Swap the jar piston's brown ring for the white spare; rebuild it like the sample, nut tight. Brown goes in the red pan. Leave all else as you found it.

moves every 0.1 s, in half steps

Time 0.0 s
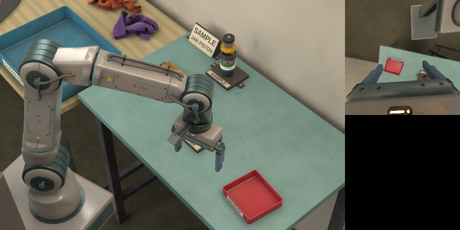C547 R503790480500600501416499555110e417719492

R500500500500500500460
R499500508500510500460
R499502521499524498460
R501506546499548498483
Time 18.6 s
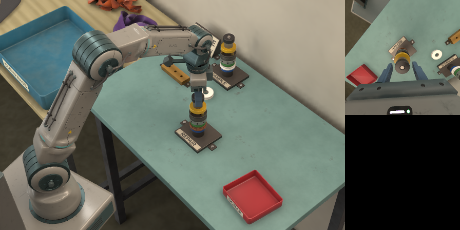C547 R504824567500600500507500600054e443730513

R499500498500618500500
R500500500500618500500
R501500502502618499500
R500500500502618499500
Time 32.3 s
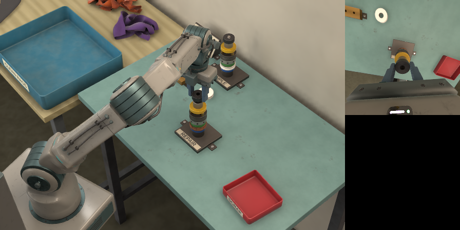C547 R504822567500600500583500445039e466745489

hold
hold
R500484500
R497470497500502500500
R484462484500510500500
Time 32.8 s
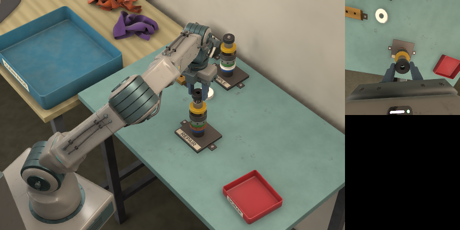C547 R504821567500600500583500444039e465744489

R469468469500520500500
R451486450500528500500
R440514441500534500500
R440548441500536500500
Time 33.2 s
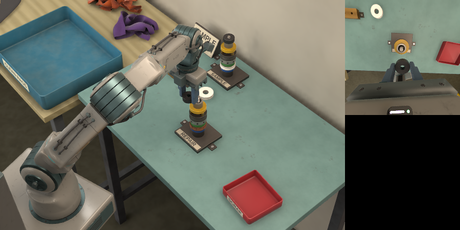C547 R495817558500600500572500430039e454735482

R448574447500538500500
R459592456501540502500
R469600466501540502500
R478604477501540502500
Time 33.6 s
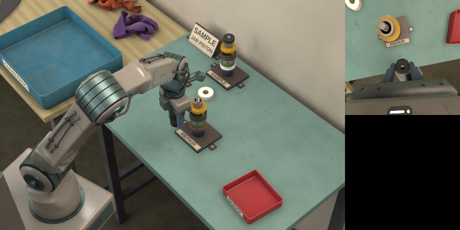C547 R487832549500600500553500415039e449732480

R483608486500540500500
R490608491500540500500
R493604495500538500500
R497584497500530500500
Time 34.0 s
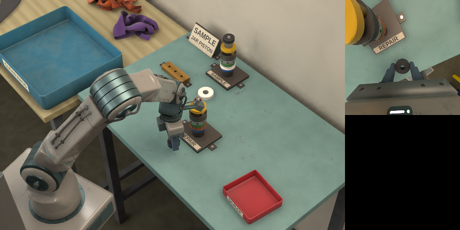C547 R483856546500600500524500403039e457737487

R497562500500520500500
R500540500502510499500
R500526500
R500514500
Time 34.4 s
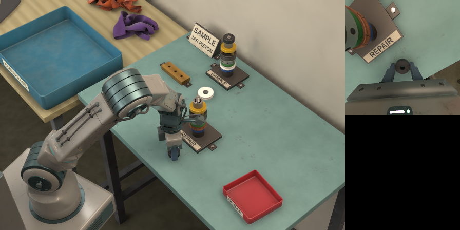C547 R483866546500600500514500401039e462741491

hold
hold
R500502500500500500515
hold
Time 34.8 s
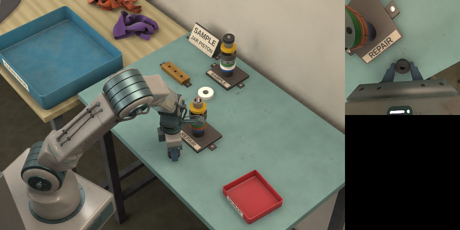C547 R483867546500600500514500401039e462741492

hold
hold
R500496500500500500536
R500486503501502494500
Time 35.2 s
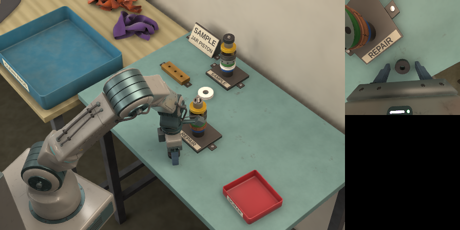C547 R483867546500600500514500401069e462741492

R499474506501504489500
R500452518502508480500
R503436531502510475500
R506428547503512469500
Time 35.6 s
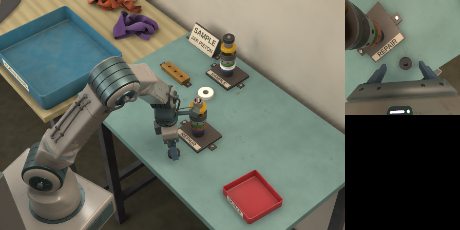C547 R484858549512599501510500400090e452733496

R509428555503514466500
R518430563503514463500
R528434562501514463500
R544446557499514464500e481498539
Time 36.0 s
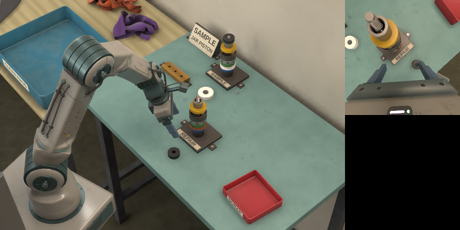C547 R487844561536593500500500400090e438726506

R558456545500514466500e503506534
R561472527500512469500e511510529
R557484512500510474500
R539496504498506486500
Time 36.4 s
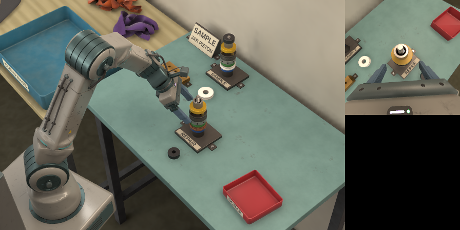C547 R498838567555584496492500400090e440728512

R526502500499502493500
R512502498
R504502499
hold
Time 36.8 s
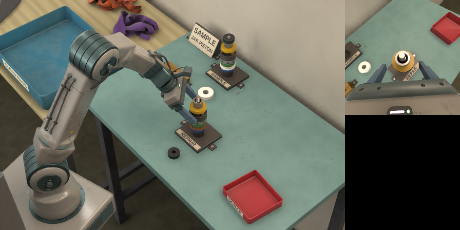C547 R502838567557582495491500400090e441729513

hold
hold
R507504496
R516508494
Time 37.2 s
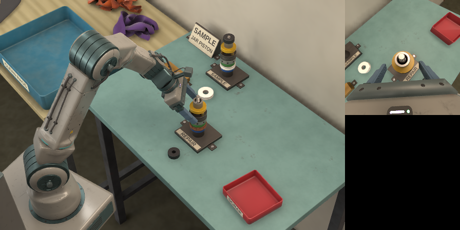C547 R503839567557582495491500400090e442729513

R520512493
R518510493
R512506495
hold
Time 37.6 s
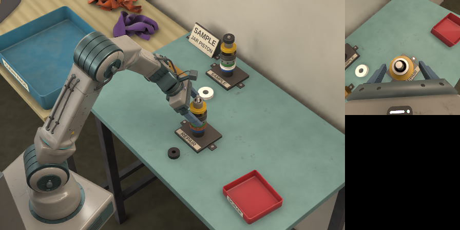C547 R506841565557582495491500400090e444730513

hold
R498498501500500500460
R498498501500500500460
R500500500500500500460
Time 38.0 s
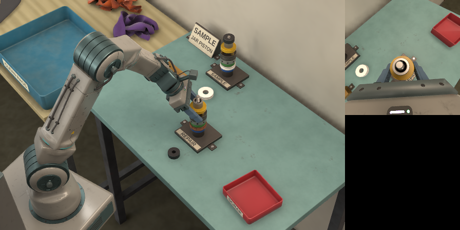C547 R506840566557582495491500400057e444730513

R500500500500500500460
R500498500500500500490
R500484500500500500490
R500464500500500500490
R500434500
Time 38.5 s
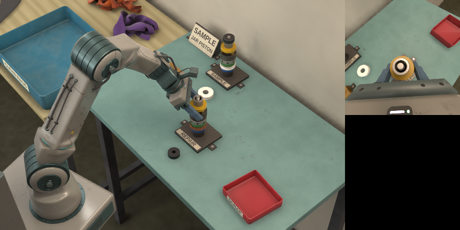C547 R506837566557582495491500400057e442729512

R499408498
R497398497
R498402494
R500424482499502498500
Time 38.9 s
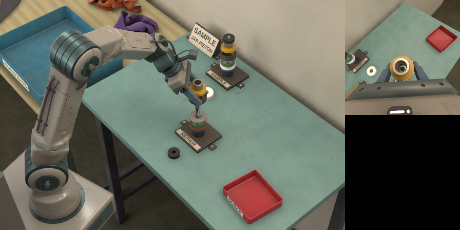C547 R506820565557582495491500400057e432724507

R505446462499504498500
R510476434
R514502413500504500500
R514536408500506500500
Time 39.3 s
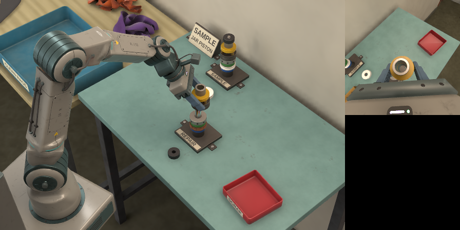C547 R508815551557582493488500401057e424720502

R512566414500506500500
R511588431500506500500e542514491
R509600445500506500500e562520500
R506608461500506500500e577530509
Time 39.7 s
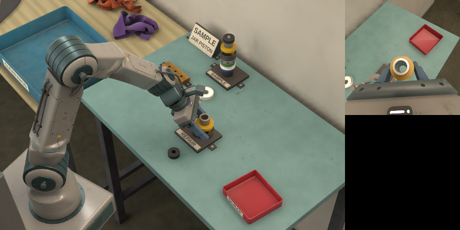C547 R510831539557582491484500401057e430722500

R504612473500506500500
R500612484500506500500
R499606490502506499500
R499588496
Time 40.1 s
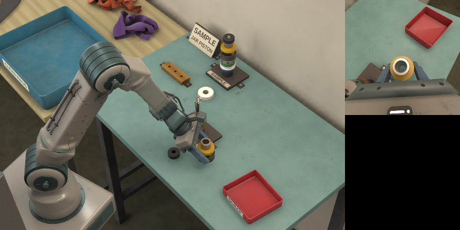C547 R511856534556582489479500402057e448731504

R499562498502504499500
R498540501
R498524501
R498510501
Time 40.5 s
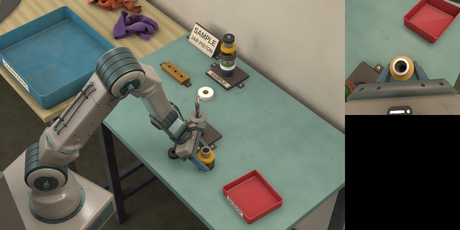C547 R511864534556582488478500402058e457738506

R497504500500500500500
hold
hold
R498506501501500502527
hold
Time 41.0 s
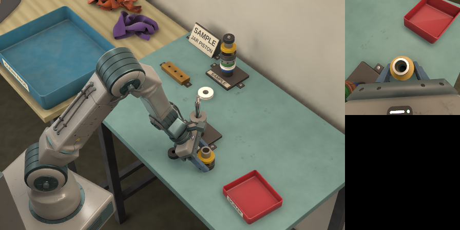C547 R511865534556582488478500402075e457738507

hold
R500502500500500500500
R493494501
R483482504500498500500
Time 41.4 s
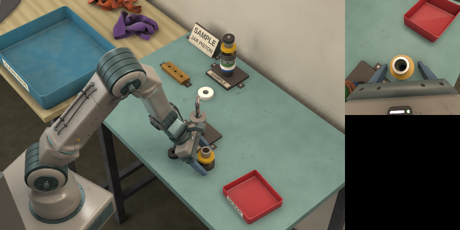C547 R510864535556582488478500402084e457738507

R464462509500496500500
R443442516500496500500
R428428526500494500500e412446495
R423420536500494500500
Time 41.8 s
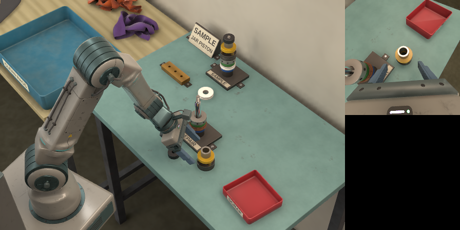C547 R499852539557582490482501402084e445730506

R429424543498494501500
R439432558498494501500
R459450570498494501500
R485468575500496500500
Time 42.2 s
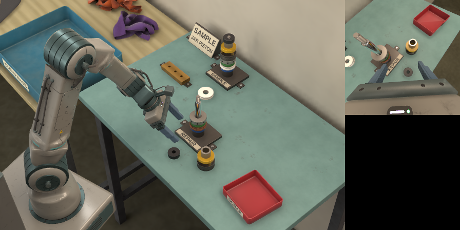C547 R488840551557582492486500401084e429723507

R519492576500496500500
R550510576500494500500
R570520562e579540526
R574520540500496500500
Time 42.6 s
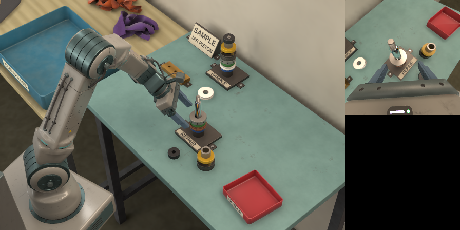C547 R498842565557582493489500401084e439728512

R564516517500496500500
R544516505
R523514499
R509510498502500499500
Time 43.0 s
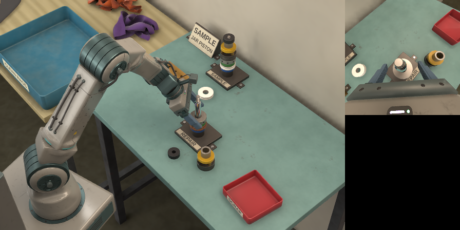C547 R506845566557582494490499400084e447732514

hold
hold
hold
R500498500500500500460
R500498500500500500460
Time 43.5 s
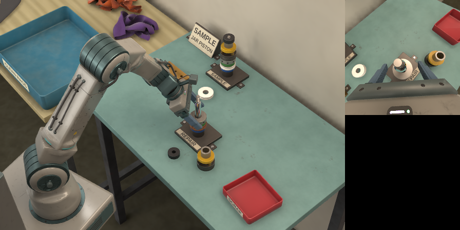C547 R506845566557582495490500400084e447733514

R500500500500500500460
hold
hold
R500500500500500500460
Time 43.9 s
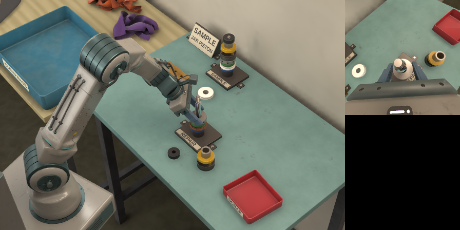C547 R506845566557582495490500400053e447733514

R500500500500500500460
R500500500500500500490
R500490500500500500490
R500476500500500500490
R500450500
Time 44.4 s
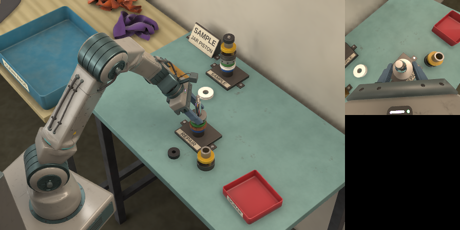C547 R506843566557582495490500400054e446732513

R499428498
R499408498
R499404498
R497408500
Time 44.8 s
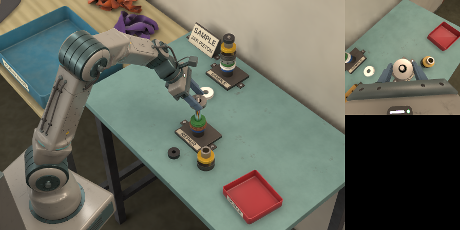C547 R506825566557582495490500400054e436726508

R494416502
R487434516500498500500
R475460539500496500500e493498501
R463492562500494500500e514508517
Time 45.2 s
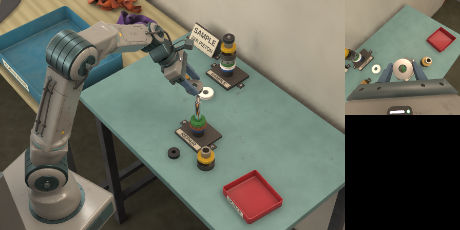C547 R502814571557582496492500400054e430723506

R453522578500494500500
R450546583500494500500
R450564581500494500500
R455576571502494499500
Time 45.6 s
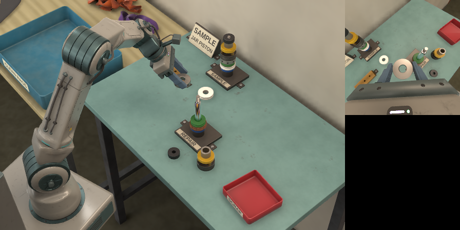C547 R493824587557582498496500400054e437727515

R460586564502492499500
R467596554500492500500
R472602544501492502500
R478606534501494502500e544554559
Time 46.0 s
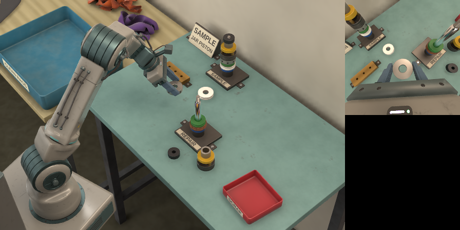C547 R486843597557582501502500400054e445736528

R484606524500494500500e542558556
R492596515500494500500e534554547
R494574508e524540535
R497548503
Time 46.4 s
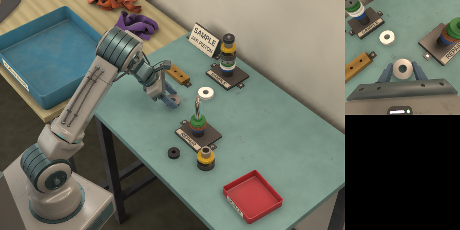C547 R485861600557582503505500400054e452747538

R500530500500498500500
R502518499
hold
hold
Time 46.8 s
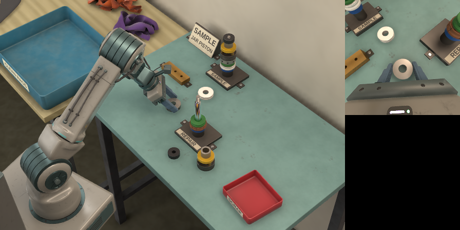C547 R485865600557582503506500400054e454750540

hold
R500500500500500500530
hold
hold
hold
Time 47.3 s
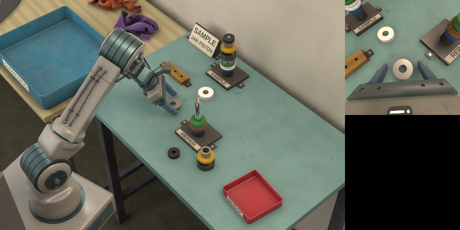C547 R485865600557582503506500400084e454750540

R499492498
R500480497500502500500
R500460487500504500500
R501440470500506500500
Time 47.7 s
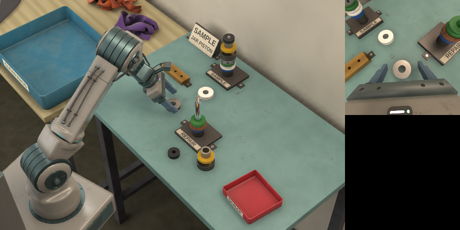C547 R485860598557582502504500400084e452747538

R503432448500508500500
R508438425500508500500
R518454409500508500500
R531470399500510500500
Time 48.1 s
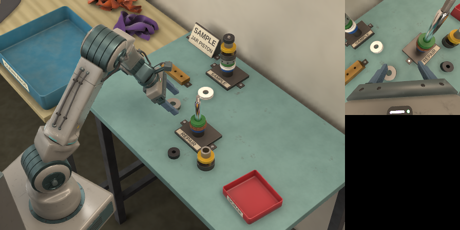C547 R487848583557582499498500400084e445736526

R546482402500510500500e487472441
R562492415500508500500e502484449
R570496434498508501500e512496464
R568500459497508500500e520506481
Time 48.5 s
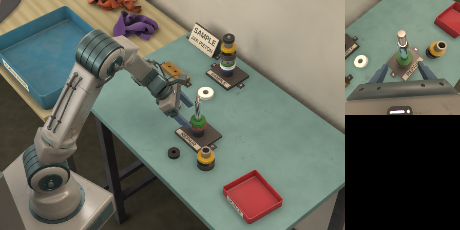C547 R497846568557582496493501400084e444731516

R554506481
R536512493
R519512497
hold
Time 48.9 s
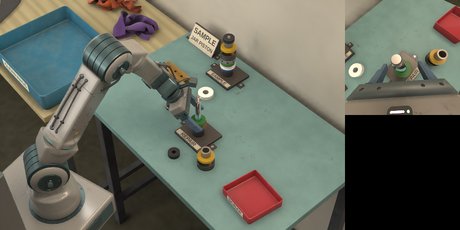C547 R506848566557582494491500400084e448734515

hold
R500500500
hold
R500500500500500500460
R500500500500500500460
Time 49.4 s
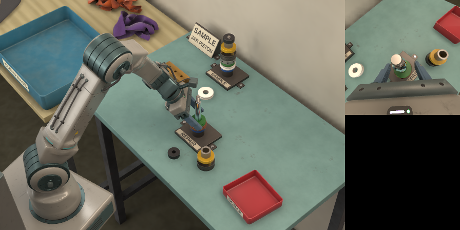C547 R506849566557582494491500400051e449734515

R498500501500500500460
R500500500500500500490
R500498500501500502490
R500488500501500502490
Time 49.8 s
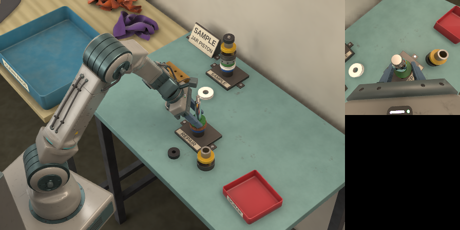C547 R506848566557582495491500400047e449734515

R500474500
R499448498
R499426498500500497500
R496402498
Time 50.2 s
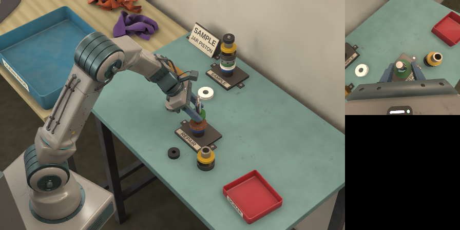C547 R506841566556583495491500400047e444731512

R496392498
R496390498
R494398499
R487412500
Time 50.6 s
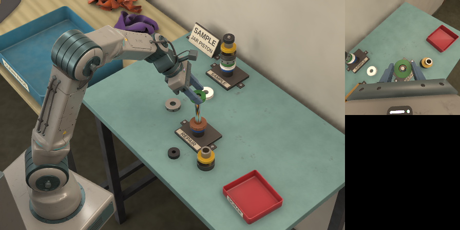C547 R506821566557582495491501400047e432724507

R474436506
R462486516498498501500
R444518526498496501500
R428552529500494500500e504504515
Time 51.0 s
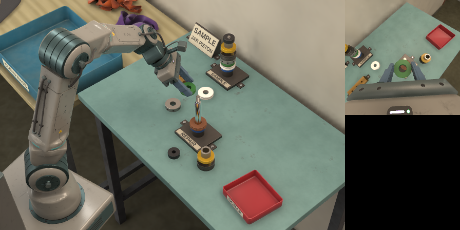C547 R497816569557582496493500400047e426722506

R425572531
R433592529500494500500
R445600528500494500500
R456608519501494502500
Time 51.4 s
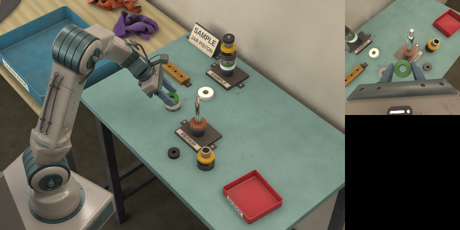C547 R484834575558582498496500400047e431725513

R465610514501494502500
R476612512501494502500
R482608510500494500500e565556560
R491590505e558554548
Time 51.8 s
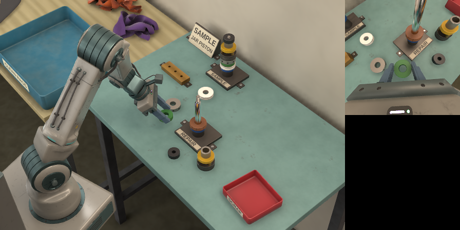C547 R479857577557582500501499400047e444734525

R497566503
R498542501503498500500
R500528500
R502514499
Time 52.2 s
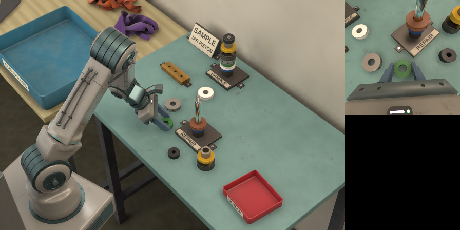C547 R479865577557582501502501400048e450741530

hold
hold
R499500498
R500498500500500500537
R500498500
